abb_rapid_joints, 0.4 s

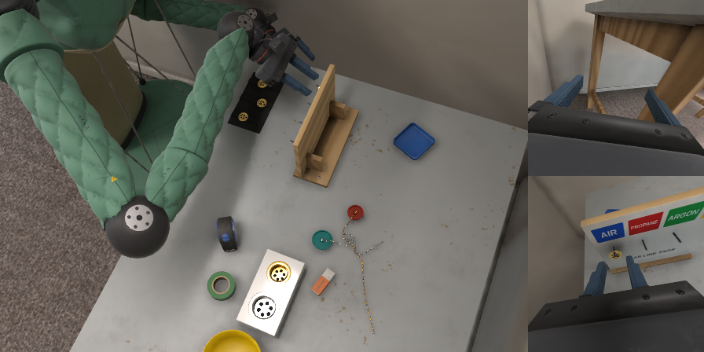R joints 73 40 -95 133 -164 95 97, 667 -82 916, 81 -7 -59, -8 -100 0, 36. L joints -25 -3 3 115 83 -37 95, 545 131 643, 83 -55 -7, -55 -83 3, 110. Torso joints 658. Camera 943 -805 2075, -23 36 -90, 94 33 -11
T_ROB_R: MoveAbsJ [73.4,40.5,-95.2,132.5,-164.0,94.6,97.2], vmax, fine, tool0;
T_ROB_R: g_MoveTo 36.0;
T_ROB_L: MoveAbsJ [-25.4,-3.0,2.7,114.8,83.0,-37.5,95.4], vmax, fine, tool0;
T_ROB_L: g_MoveTo 110.0;
Set_torso [658.3];

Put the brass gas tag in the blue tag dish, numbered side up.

T_ROB_R: MoveAbsJ [73.2,40.7,-94.9,130.7,-164.1,92.6,96.4], vmax, fine, tool0;
